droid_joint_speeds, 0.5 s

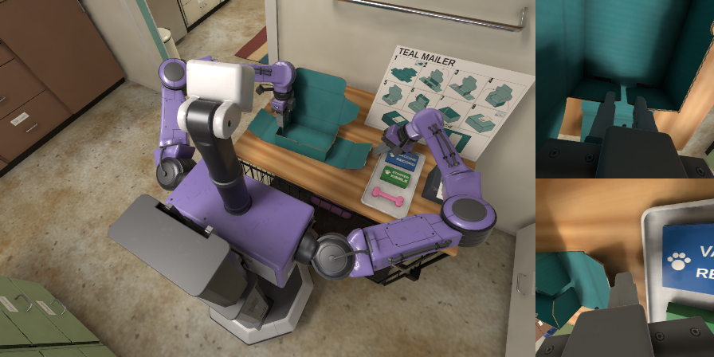R joints 116 53 58 85 -23 -84 42, 559 -246 35, -1 46 -89, 4 -89 -46, 0. L joints 127 31 58 95 -30 -95 -7, 504 127 74, -3 0 -100, -100 -4 3, 27. Torso joints 437. Base. Camera -126 -226 798, 43 32 -85, 50 -86 -7

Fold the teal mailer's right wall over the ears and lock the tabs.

[0.02, -0.08, 0.01, 0.04, 0.05, 0.07, 0.06, 1.00, 0.00, 0.00, 0.00, 0.00, 0.00, 0.00, 0.00, 0.70, 0.000, 0.000, 0.000, 0.000]
